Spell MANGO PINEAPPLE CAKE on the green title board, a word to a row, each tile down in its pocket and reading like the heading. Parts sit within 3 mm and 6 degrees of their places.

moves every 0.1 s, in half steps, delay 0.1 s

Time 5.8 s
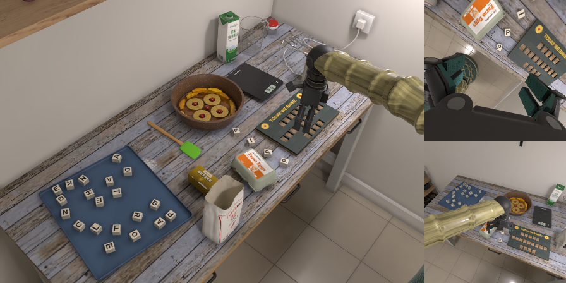C547 R586738495500600500539500592112e628644388

hold
Re513494509
Re532484520
Re543480527
R502498499e538482523
Re519492511
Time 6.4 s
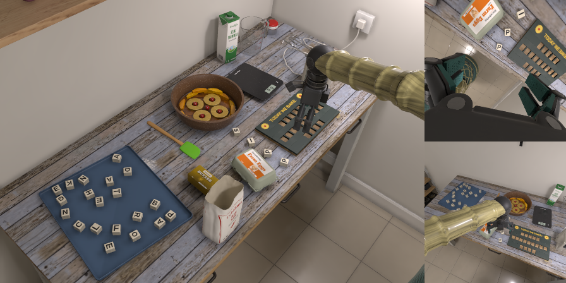C547 R586738495500600500539499592112e636641393

hold
hold
hold
hold
B503500504
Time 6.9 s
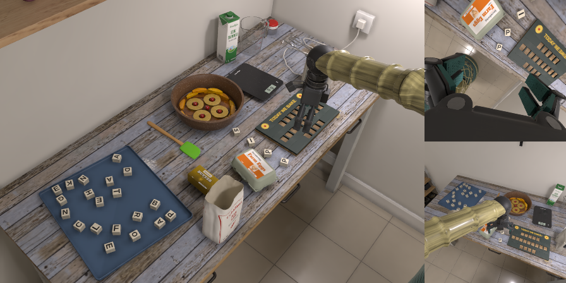C547 R586738495500600500539500592112e636641393

B510500513
B517500524
R492502498 B525501535
B532501546
B538502553
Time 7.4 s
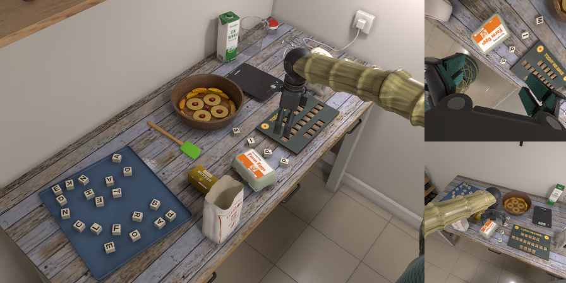C547 R559738487500600500529500596112e620641392

B544502561
R496500498 B549503567
B553504573
R497500495 B555504575
B556504576
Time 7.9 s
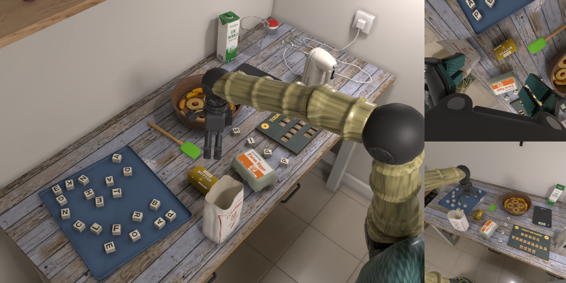C547 R498738458500600500503500600112e582641381

B557504577
B556504576
B554504573
B550503568
B545503562
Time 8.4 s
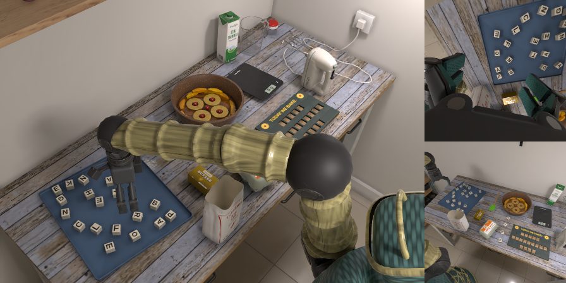C547 R443738409501600501475499597112e545641359

B541503556
B534502546
R502498503 B527502536
B519501526
B512501514
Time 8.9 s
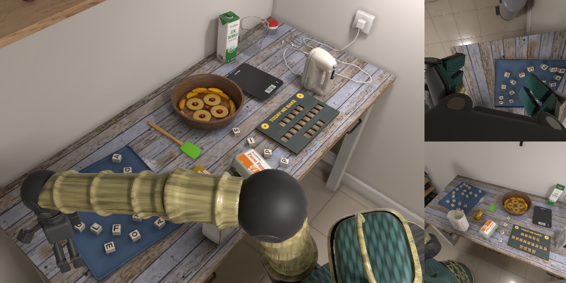C547 R418738374500600501459499591112e527641342

R505498504
hold
R504498502
hold
hold
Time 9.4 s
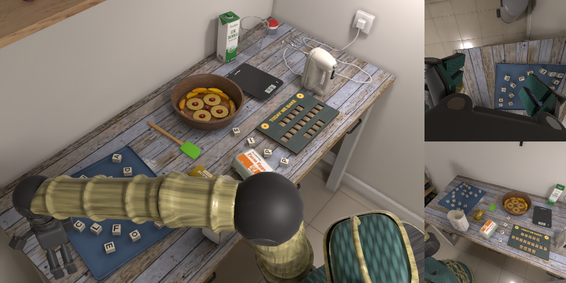C547 R417738373500600501458500591112e526641341

R500500500
hold
hold
B500500500
B500500497
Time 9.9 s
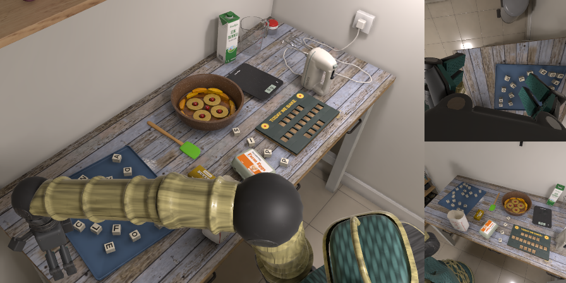C547 R417738373500600501458500591112e526641341

B500500489
B500500479
B500500470
R502500503 B500500461
B500500452
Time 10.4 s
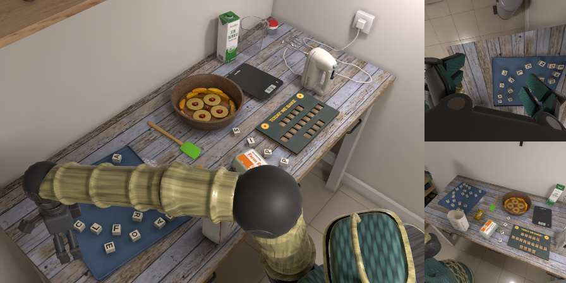C547 R421738389500600501467499594112e527641348

B500500444
R501498502 B500500438
R501498502 B501500432
B501500427
B500500423
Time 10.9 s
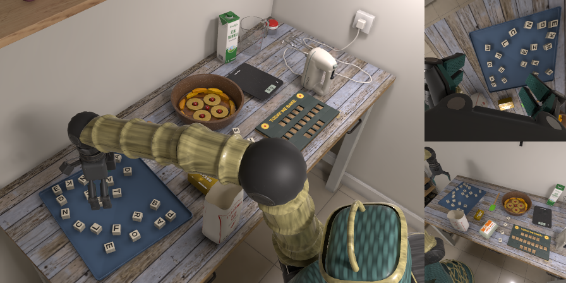C547 R439738430500600500490500600112e532640364

R503500501 B500500420
B501500419
B501500419
B500500421
B500500424
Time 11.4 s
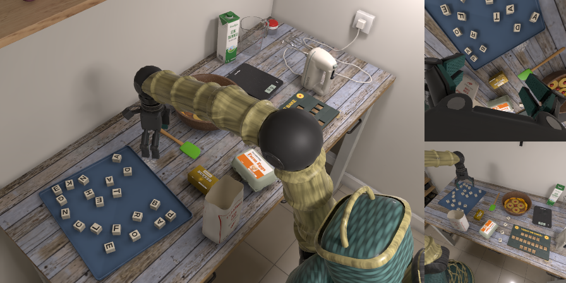C547 R475738473500600500521500598112e544640382

B500500427
B501500431
B501500437
R497500499 B500500444
B500500452
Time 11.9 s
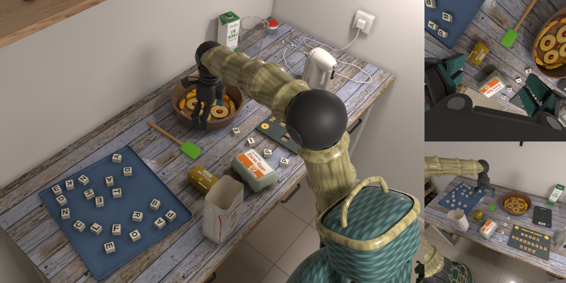C547 R513738499500600500544500590112e557640394

R498498497 B500500461
B500500470
B501500479
B501500489
R494500499
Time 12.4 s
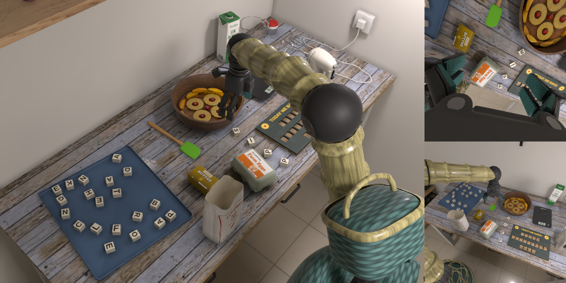C547 R530738507500600500553500585112e563640398

R496500498
hold
hold
R481506489500496500460
R457512478500492500460
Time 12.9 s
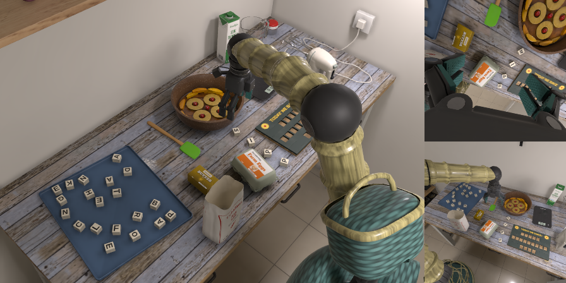C547 R528739506500600500552500585110e562641397

R436518467500488500460
R422522460500484500460
R413526454500482500470e466514481
R405528449500482500500e462518482
R404530450498482501500e480510499
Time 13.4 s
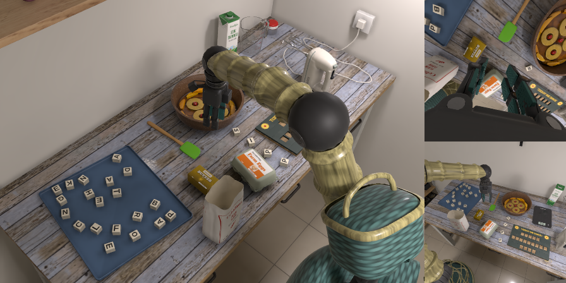C547 R506745495501600501539499592040e554644393

R405528452499482503500e494502513
R406528451499482503500e489504512
R405528449498482501500e491506523
R400530448500482500500e484510523
R403528453499482503500e481512526
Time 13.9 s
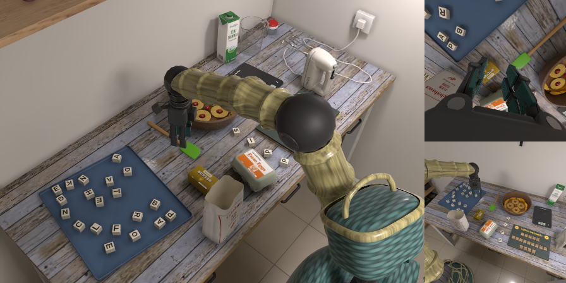C547 R480753481501600501523499597040e550646397

R404528450499482503500e480512532
R404528450499482503500e472518527
R404530450499482503500e470520534
R403530449498482501500e465526530
R404528450498482501500e461528535
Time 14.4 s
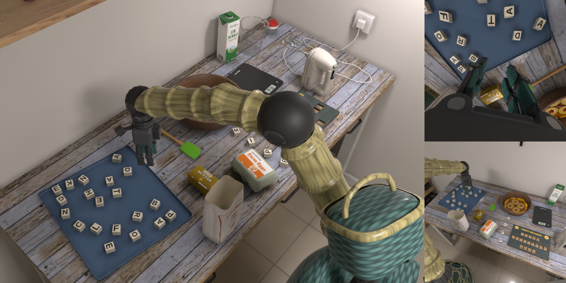C547 R453761468501600500506500600040e541652404

R405530452499482503500e459532536
R406536454499482503500e451538524
R409544454501482502500
R419550459501482502500e451544524
R436554467499482503500e462540541
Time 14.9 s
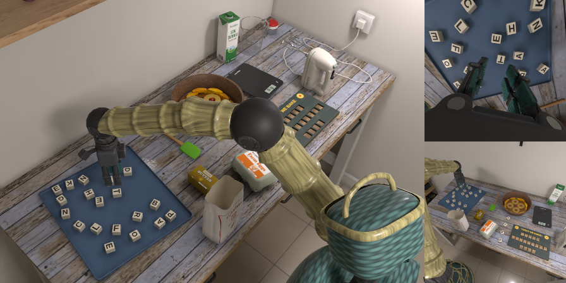C547 R428772455501600501488499599040e527663410

R460552483499484503500e471532533
R480548491498488501500e479524519
R492534495498492501500e488514510
R499520498501496502500e494506506
R503510501e500502504
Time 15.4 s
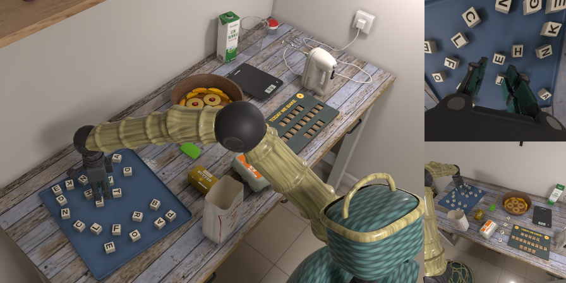C547 R422783452500600500479500598040e522669415

Re499500503
R500502500
hold
hold
hold
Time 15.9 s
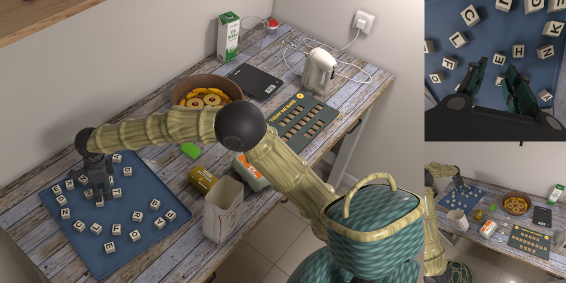C547 R422784452500600500478500598040e522669416

R498520504500498500500
R494542506500496500500
R494548506
R497538502
R500526500
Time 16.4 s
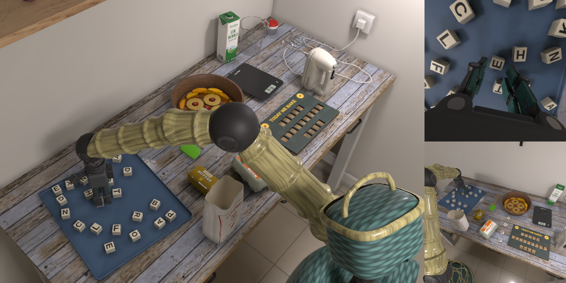C547 R421793453500600500477500597040e518673418

R500516500
R500510500
hold
R501502497
R499500498500498500460
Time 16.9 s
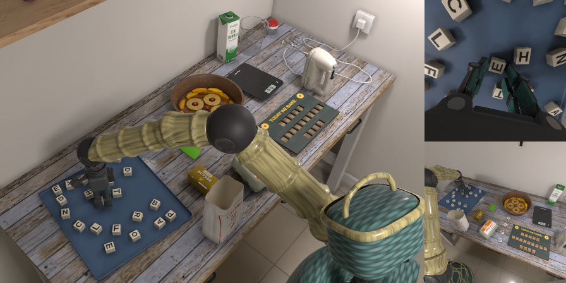C547 R421795453500600500477500597040e518674418

R500500500
hold
hold
hold
hold
R500476500
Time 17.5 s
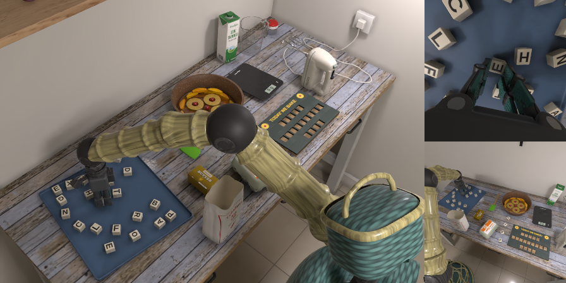C547 R421795453500600500476500597027e518674419

R504452502500502500500
R521434510500508500500
R541432523500514500500
R565446539500522500500e549454495
R584464548499530498500e552456495
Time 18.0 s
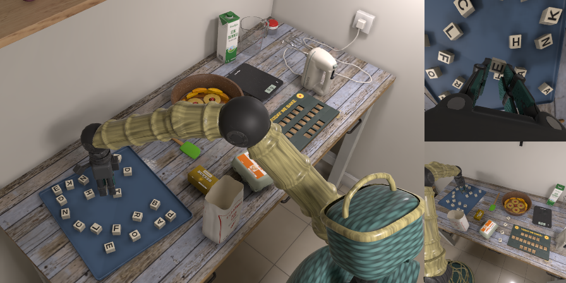C547 R430781458499600500486500599027e527665417

R591480553499534498500e550460501
R592488555499534498500e547464503
R592494555499532498500e543468503
R592498555502532499500
R593500556502534499500
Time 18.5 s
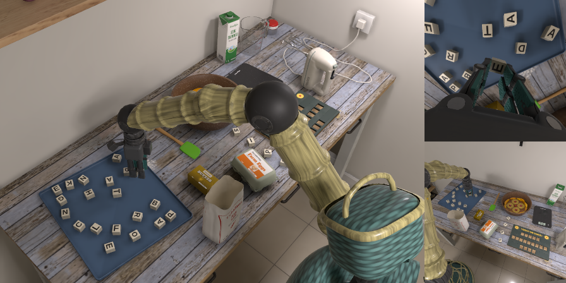C547 R455778473499600500518500598027e540655418

R592500555501534497500
R593500556499532498500
R592500555499532498500
R592498555502532499500
R592498555502532499500
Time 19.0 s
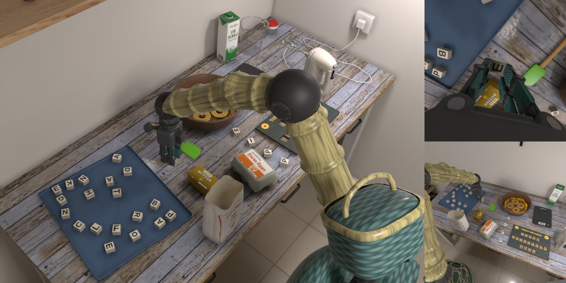C547 R481778488499600500547501588027e551649421

R594500554501534497500e524490504
R592500555501534497500e522492505
R591500556502532499500e524492511
R592500555502532499500e523492514
R592498555499532498500e521494515
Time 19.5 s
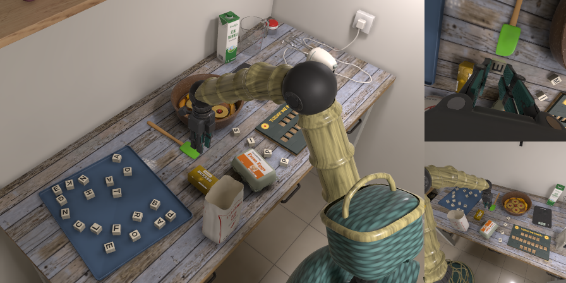C547 R506778503499600500572501569027e559646424

R592498555499532498500
R592500555502534499500
R592500555502534499500
R592500555501532497500
R592500555501532497500
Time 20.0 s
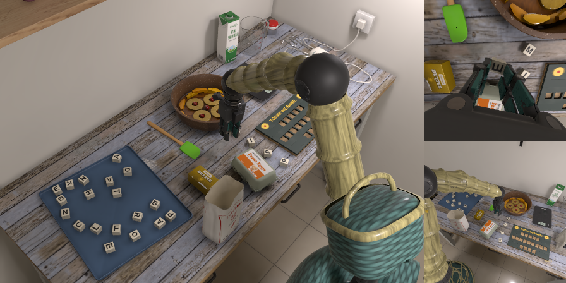C547 R532778518499600500590501543027e566645431

R592500555502532499500
R592500555502532499500
R592500555499534498500
R591500556499534498500
R591500556502532499500
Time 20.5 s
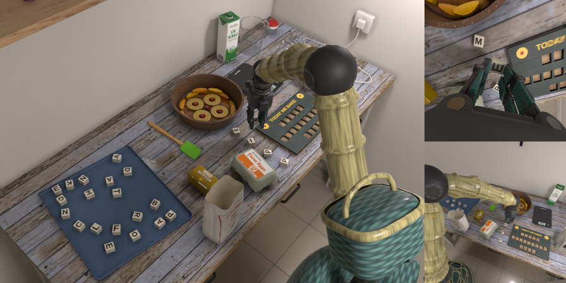C547 R557778533499600499599501513027e573646440

R592498555502532499500e510512534
R592498555502532499500e509514537
R591500556501534497500
R593500556501532497500
R594500554502532499500
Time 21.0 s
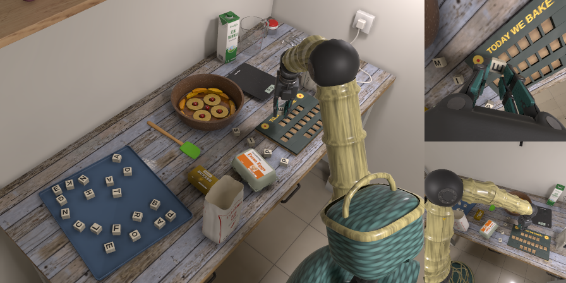C547 R583778549500600499598500482027e578650451

R591500553502532499500
R591498556500534500500
R591500556500534500500
R592502555502532499500
R586500549501532497500
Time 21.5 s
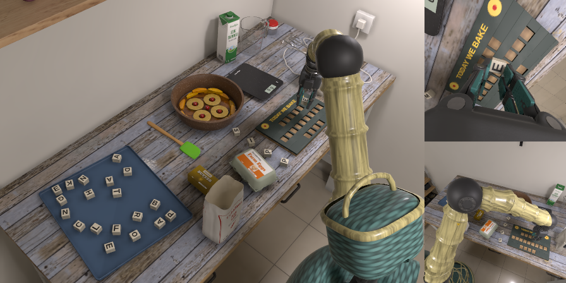C547 R609778564499600500588500452027e585656464

R576500544501532497500
R559508533502526499500
R541516523502520499500
R520516513502514499500
R506514501500510500500
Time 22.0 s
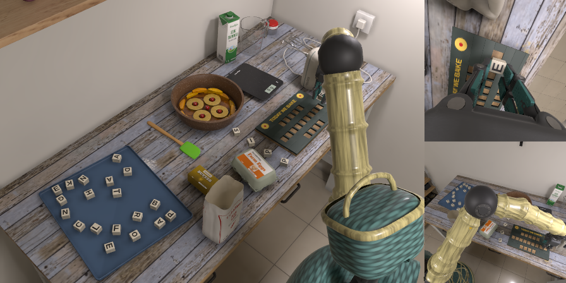C547 R623781572500600500575500434027e589663474

R501510497
hold
R499500498
hold
hold
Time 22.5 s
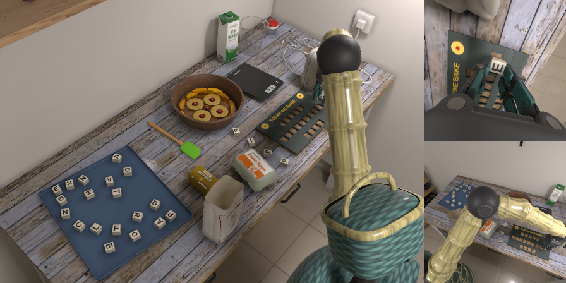C547 R623782572500600500573500432027e589663475

R499498498
hold
hold
R499498498
hold
R499498498
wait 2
R500514500
R499532503500498500500
R500538504
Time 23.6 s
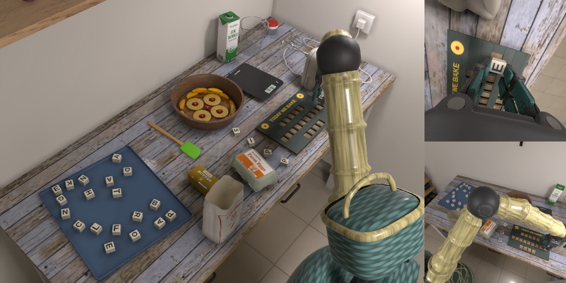C547 R623786572500600499574500433027e589665476

R499532503
R499524498
R498518497
R499514498
R500512500
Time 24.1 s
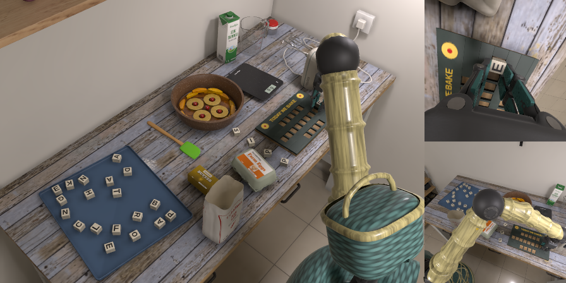C547 R623792573500600500574500433027e590667479

R499510498
hold
R499502498
R499502498500500500500
hold
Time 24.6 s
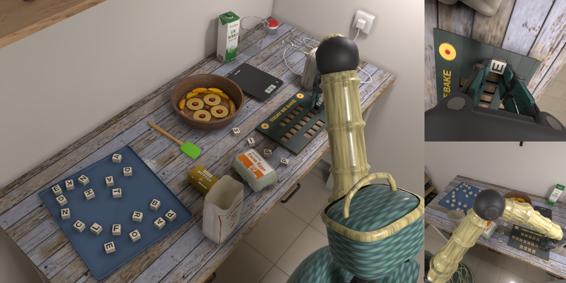C547 R623794573500600500574500433027e589667480

hold
R499502498498500501510
R499502498498500501509
hold
R500498500500500500500
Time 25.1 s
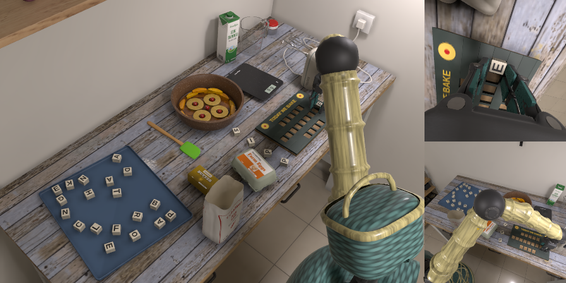C547 R623794573500600500574500433036e590668480

R499486498500500500504
R498464497
R481448489e479478471
R453444475e460474457
R426456462500498500500e449472450
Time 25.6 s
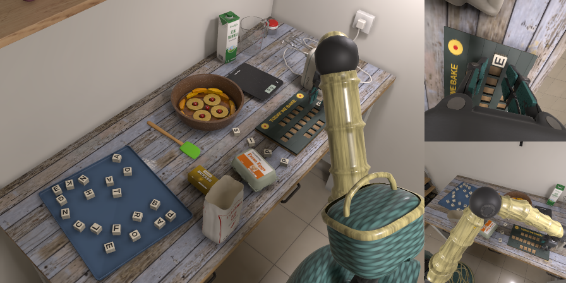C547 R618785571500600500574500433040e585663474

R409472454
R403484449500498500500
R401496450
R401498447500498500500
R400498445
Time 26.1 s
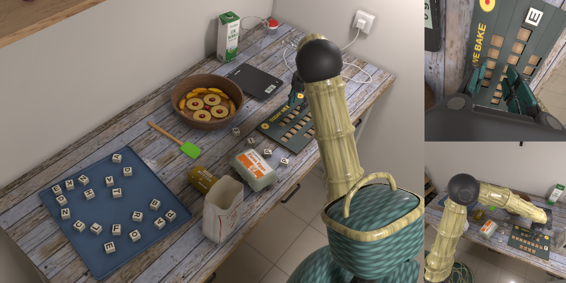C547 R592781557500600500575500434040e569658459

R400498445498498501500
R402498444
R404500443498498501500
R404498443500496500500e445498440
R404498443e447500439
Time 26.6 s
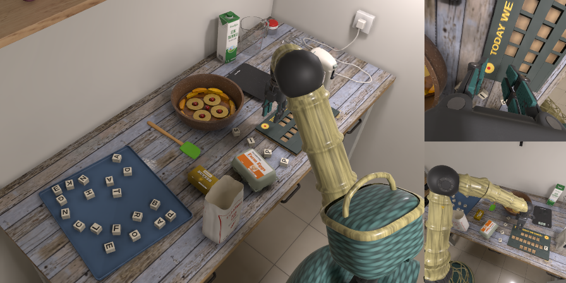C547 R565781542501600500577500436040e554656443

R404498440498498501500e452500440
R406498439e457502440
R407498441498498501500e458504439
R406500439e460506438
R405500438499498503500e462506437
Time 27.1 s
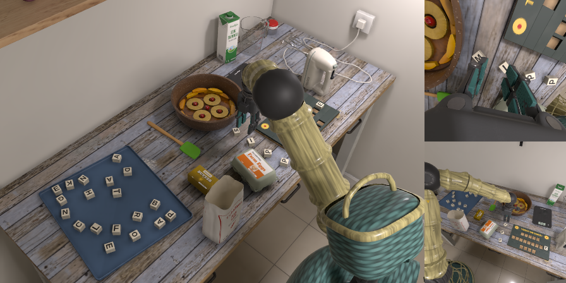C547 R539781526501600500578500437040e540657426

R409498437
R409498437500498500500
R408500435500496500500e482500447
R407500434e506488461
R412498433498498501500e521480474
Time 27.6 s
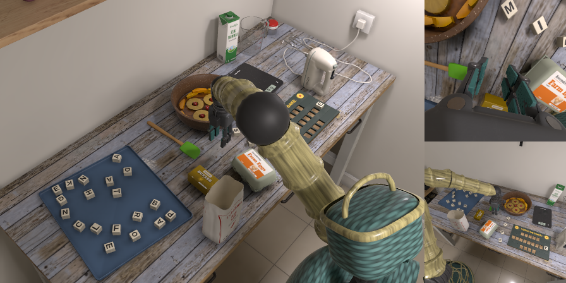C547 R514782509501600501579500439040e534658410

R413496432498498501500e528478484
R412498433e526480488
R411498432499498503500e516486487
R412498430e513490491
R415496431498498501500e512492497
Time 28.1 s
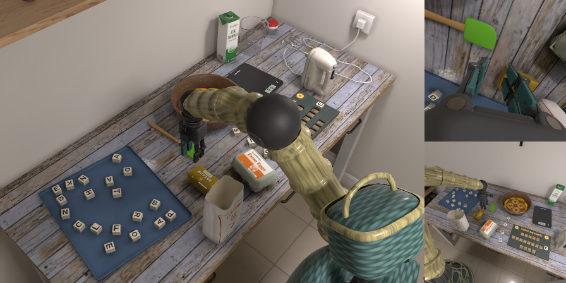C547 R490781490500600501580500440040e538654404

R415498431498496501500e514492507
R414500429e510494508
R415498427e504498507
R416498426498498501500e500502507
R416498426e495504508
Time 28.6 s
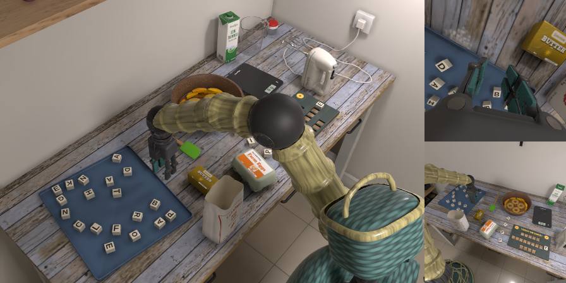C547 R466781470501600500581500442040e539654404

R417500427498498501500e490508511
R418500424500496500500e487510513
R420500423e483512511
R421498422499498503500e482514512
R421500422e479518516
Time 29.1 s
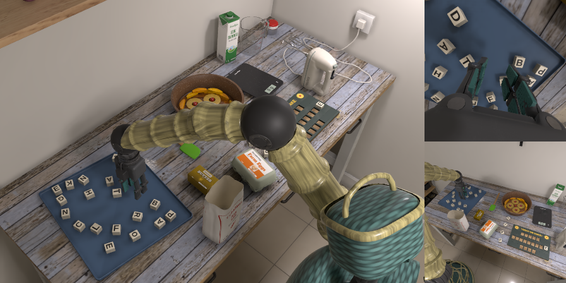C547 R444781450501600501583500444040e534657406

R421500422498498501500e472524508
R421500422e468526506
R426502422498498501500e468528509
R433504429498496501500e470528517
R446512442e470528510
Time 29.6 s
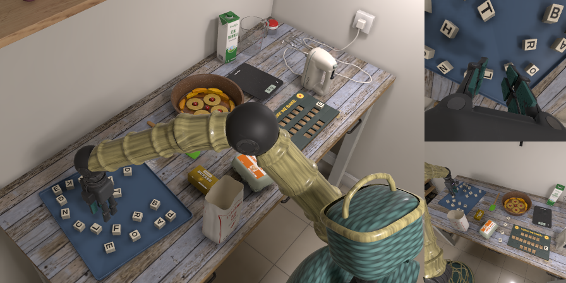C547 R423781429501600500584499446040e526664408

R461520461e472524497
R479524475e480518499
R492520491e491510513
R500514500e499506520
R501506502e502502522
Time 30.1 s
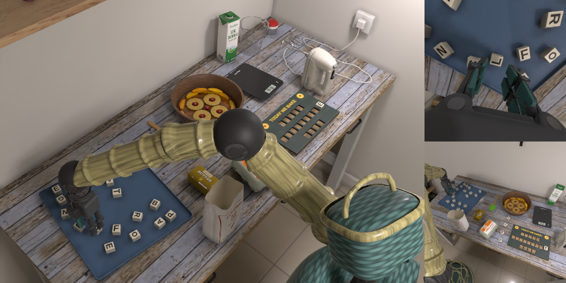C547 R417787423500600500584499446040e521669410

Re504502517
R499500498
hold
R500500500
hold
hold
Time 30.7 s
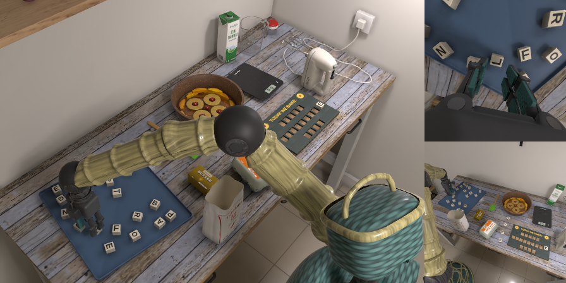C547 R417787423500600499584500446040e521669412

hold
R503500501
hold
R500500500
hold
hold
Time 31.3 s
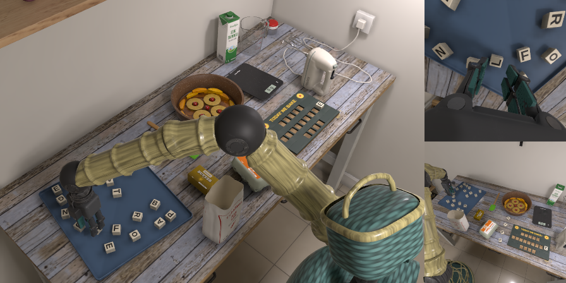C547 R418787423500600499584500446040e521669412

R498510501501496502494
R497522499501492502500
R497528499
R497526499
R500520500
